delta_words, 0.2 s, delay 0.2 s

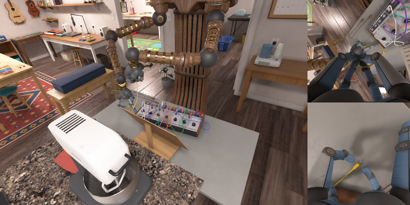R -320 865 1158, 0 100 0, 77 0 64, 37, tips 0 -28 163, 142 0 161, 0 28 163, -144 0 159. L -178 529 1018, -13 82 56, 82 40 -41, 5, tips 0 13 179, 12 0 178, 0 -12 179, -12 0 179. Base. Camera 879, -5 59 80, 100 9 0

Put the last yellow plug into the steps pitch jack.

R right 1 down 10 tipaway 0 open 1t500500500i504500496m500501500r497500497 L right 0 close 5t500478485i471501479m498533476r533500476 B500500500
